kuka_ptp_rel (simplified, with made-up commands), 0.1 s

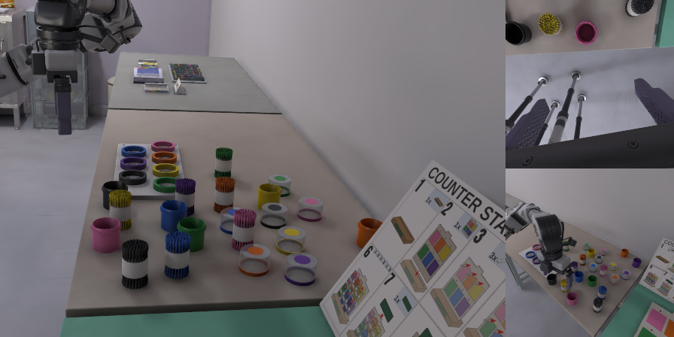R joints 4 116 68 106 59 102 62, 418 -377 263, 0 0 -100, 0 -100 0, 110. Torso joints 546. Base. Camera 382 -1337 544, 36 86 -36, 93 -36 8

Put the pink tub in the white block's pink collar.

PTP_REL {A1 0.02, A2 0.04, A3 -0.03, A4 0.02, A5 -0.03, A6 0.00, A7 -0.06}
SET_base({forward 12.5, left -2.2, turn_left 0.38})
